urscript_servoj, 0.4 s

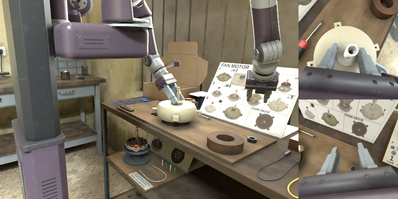R joints 26 72 -8 101 103 35 22, 554 -296 168, 55 35 -76, 54 -84 0, 46. L joints -12 33 78 56 108 34 19, 424 -9 117, 23 -59 -77, -93 -37 0, 51. Torso joints 880. Base. Camera -242 -705 352, 57 78 -24, 81 -59 1
servoj([0.4605, 1.2485, -0.1315, 1.7623, 1.8050, 0.6065, 0.3892]) # right
rq_move(131) # right
servoj([-0.2085, 0.5709, 1.3696, 0.9761, 1.8863, 0.5901, 0.3336]) # left
rq_move(116) # left
set_torso([0.880])
set_base([0.000, 0.000, 0.0000])

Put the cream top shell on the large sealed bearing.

servoj([-0.1963, 0.5469, 1.3733, 0.9977, 1.8744, 0.5921, 0.3339]) # left
rq_move(70) # left
set_base([0.000, 0.000, -0.0003])
